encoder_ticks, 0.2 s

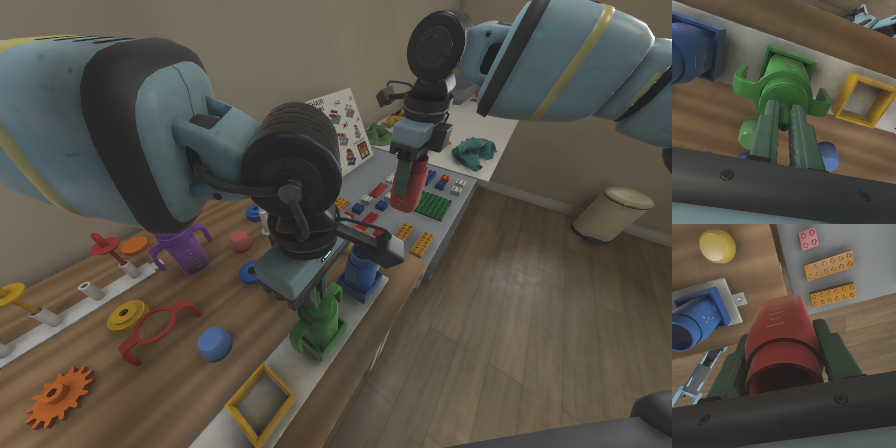R joints 141 33 -98 83 106 -96 6, 564 -194 1052, 1 -2 -100, 69 -72 2, 54. L joints 144 15 -98 113 -68 79 -35, 372 1 997, 0 -1 -100, -77 64 -1, 11. Torso joints 382. Base. Head -7 43. Camera 206 -10 1289, 73 -9 -68, -12 -99 0
3647,2419,935,2997,3257,950,2120,54,3688,2215,933,3335,1274,2950,1652,11,382,0,0,2048,1972,2537

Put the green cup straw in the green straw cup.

3647,2419,935,2997,3258,950,2120,49,3690,2215,932,3339,1270,2948,1656,30,382,0,0,2048,1972,2537
